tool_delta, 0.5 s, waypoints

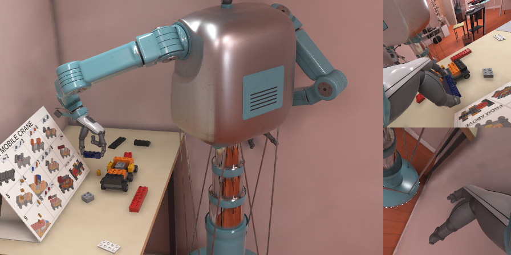R 298 994 1808, 41 91 -5, -78 38 51, 96, tips 15 -12 123, 21 106 124, 4 106 125. L -367 877 1542, -5 95 -30, -98 0 18, 38, tips 16 -10 124, 16 -82 125, 6 -44 63. Base. Camera 982, 0 45 89, 100 1 0

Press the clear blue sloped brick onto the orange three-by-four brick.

R500500500t500500500 L450412486500500500486t502471495i502528494m500500501 B500500500
